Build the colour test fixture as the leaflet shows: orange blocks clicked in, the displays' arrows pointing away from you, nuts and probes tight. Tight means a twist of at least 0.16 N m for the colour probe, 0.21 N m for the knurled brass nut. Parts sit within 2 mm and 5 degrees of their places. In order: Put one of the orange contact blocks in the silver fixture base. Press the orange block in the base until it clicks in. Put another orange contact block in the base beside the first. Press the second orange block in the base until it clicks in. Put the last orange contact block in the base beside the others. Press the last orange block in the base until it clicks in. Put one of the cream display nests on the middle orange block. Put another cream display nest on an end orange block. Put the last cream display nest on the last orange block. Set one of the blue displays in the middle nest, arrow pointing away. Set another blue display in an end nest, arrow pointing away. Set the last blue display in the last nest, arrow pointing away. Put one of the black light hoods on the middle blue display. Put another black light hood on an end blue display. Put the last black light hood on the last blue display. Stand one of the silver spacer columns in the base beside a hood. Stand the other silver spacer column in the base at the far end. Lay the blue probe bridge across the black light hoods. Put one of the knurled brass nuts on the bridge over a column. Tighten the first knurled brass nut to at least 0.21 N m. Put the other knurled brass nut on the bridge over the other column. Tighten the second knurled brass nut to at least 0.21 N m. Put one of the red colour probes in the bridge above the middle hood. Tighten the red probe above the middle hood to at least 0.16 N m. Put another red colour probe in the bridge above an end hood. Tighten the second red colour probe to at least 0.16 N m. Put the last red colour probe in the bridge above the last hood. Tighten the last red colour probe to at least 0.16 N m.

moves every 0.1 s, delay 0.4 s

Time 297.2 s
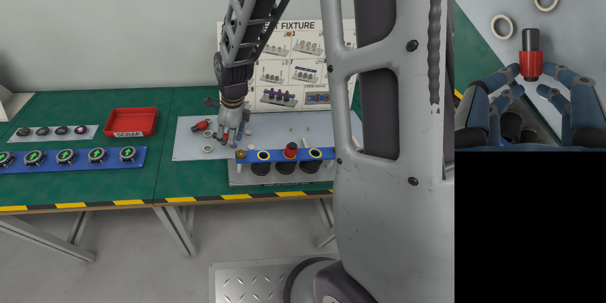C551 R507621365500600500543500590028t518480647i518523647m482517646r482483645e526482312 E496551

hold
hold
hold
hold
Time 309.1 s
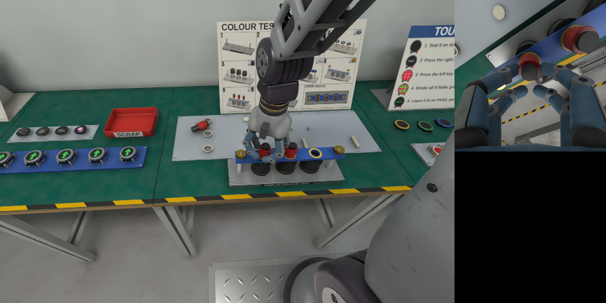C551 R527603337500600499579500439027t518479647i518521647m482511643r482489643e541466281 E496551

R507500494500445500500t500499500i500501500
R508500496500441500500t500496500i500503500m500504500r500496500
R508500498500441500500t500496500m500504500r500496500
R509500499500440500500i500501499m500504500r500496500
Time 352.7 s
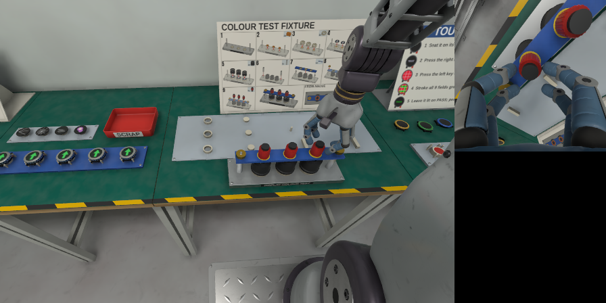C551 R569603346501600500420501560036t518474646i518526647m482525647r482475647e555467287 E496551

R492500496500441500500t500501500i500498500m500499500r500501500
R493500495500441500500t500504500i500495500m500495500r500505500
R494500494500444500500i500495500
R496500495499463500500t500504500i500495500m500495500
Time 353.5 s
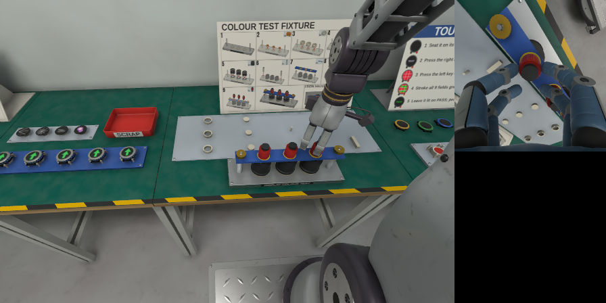C551 R563603344501600500453500412030t518477646i518523647m482521647r482479647e553467285 E496551

R502500503500521500500m500492497
R504500506500542500500t500511497i500485495m500494498r500506498
R506500506500553500500
R507500505500555500500t500510497
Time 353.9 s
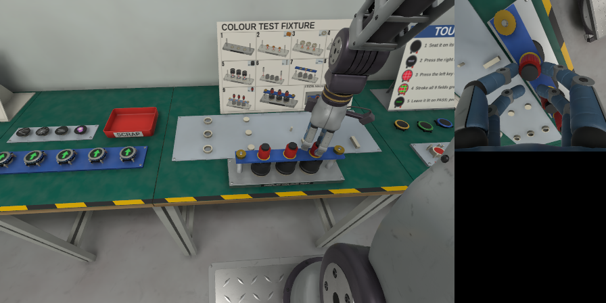C551 R563603344501600500458500409028t518478646i518521647m482514645r482486645e553467285 E496551

R508500503500555500500t500509497i500486495m500500501r500500501
R508500502500556500500t500507497i500488496m500502501r500498501
R508500500500556500500t500506498i500489497m500503501r500497501
R508500499501555500500t500505498i500491497m500504501r500496501
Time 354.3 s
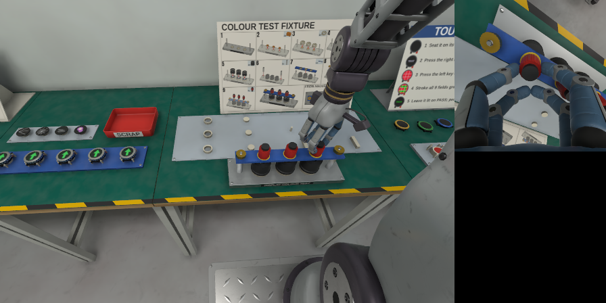C551 R565603346501600500413500451027t518479647i518521647m482507642r482493642e553467286 E496551

R508500497501555500500t500506498i500490497r500498501
R507500495500555500500t500508498i500488497m500499500r500501500
R506500494500555500500t500510497i500485496m500496499r500504499
R505500493500556500500i500485495m500495498r500505498
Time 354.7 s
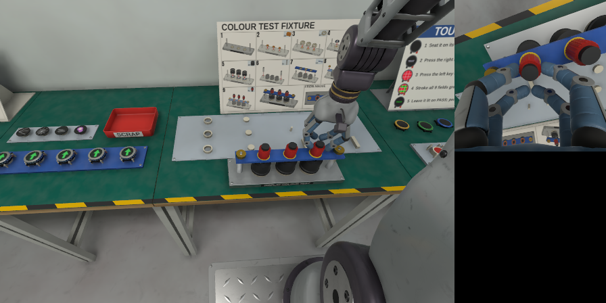C551 R568603346500600499405500532027t518478646i518522647m482509643r482491643e555468287 E496551

R503500493500556500500m500498499r500503499
R501500492500555500500t500508497i500488496m500501500r500499500
R500500492500555500500t500508498i501490497m500503501r500497501
R498500492500555500500t500507498i501491497m500503501r500496501
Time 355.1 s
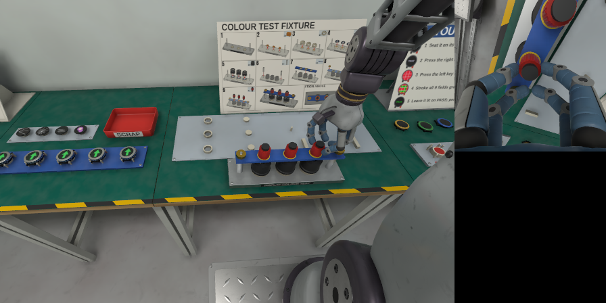C551 R571603344500600500460500592027t518479646i518521647m482509643r482491643e556467286 E496551

R496500493500556499500r500498501
R495500494500556499500t500509497i501490497m500501500
R494500495501555500500t500510497i501488497m500498500r500502500
R493500496501555500500i501488496m500497499r500503498
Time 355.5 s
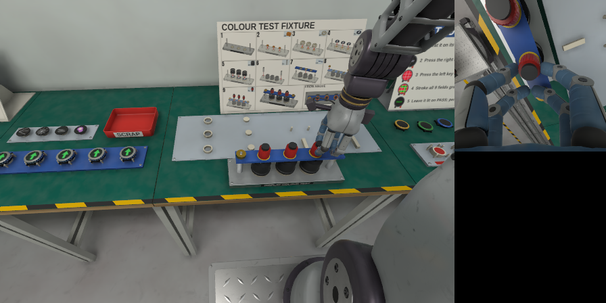C551 R571603341500600499541501591027t518478647i518521647m482509643r482491643e556467284 E496551

R492500498500556500500t500511496i501488496m500497499r500504498
R491500500500556500500i501489496m500499499r500501499
R492500502500555500500t500510497i501490497m500501500r500499501
R492500503500555500500i501490497
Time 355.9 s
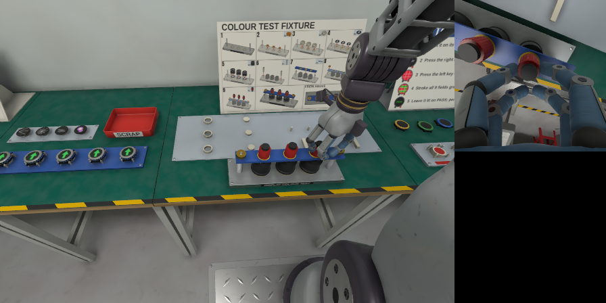C551 R568603338500600500598500521027t518477647i518520647m482509643r482491644e554466281 E496551

R493500505500556500500i501489496
R495500506500556500500t500508498i501491497m500499500r500501500
R496500507500554500500t500503499i500496499m500499500r500501500
R498500507500547500500t500499500i500500501m500500499r500500499
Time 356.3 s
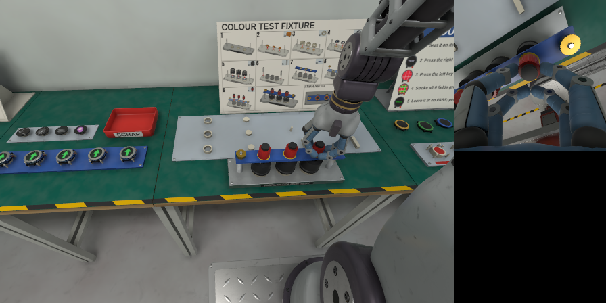C551 R565603338500600500587500450027t518478647i518520647m482509643r482492643e553466281 E496551

R500500502500509500500i500501500m500501500r500499500
R501500495500467500500t500499500m500502500r500498500
R503500492500446500500t500498500i500500499m500502501r500498500
R506500493500441500500t500497500i500502500m500504501r500496501
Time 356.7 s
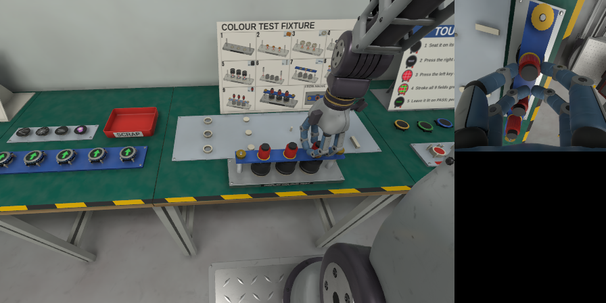C551 R562603341500600499523499403028t518478647i518521647m482508643r482492643e553466283 E496551

R507500495500440500500t500496500i500504500m500504501r500496501
R508500496500440500500t500498500i500503500m500507501r500493501
R509500497500441500500m500510502r500489502
R509500499500441500500t500502500m500510502r500489502
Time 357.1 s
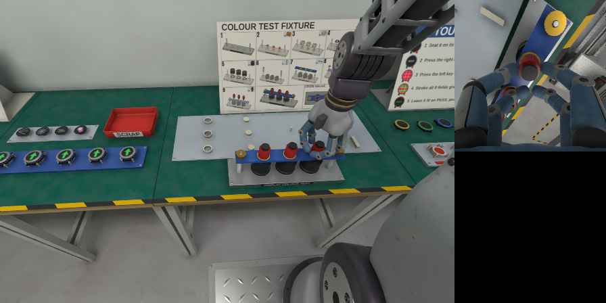C551 R563603339500600500565499424031t518476647i518523647m482510643r482491643e553466282 E496551

R508500502500441500500m500508502
R508500504499441500500r500495502
R507500505499440500500m500503501r500497501
R506500507500440500500
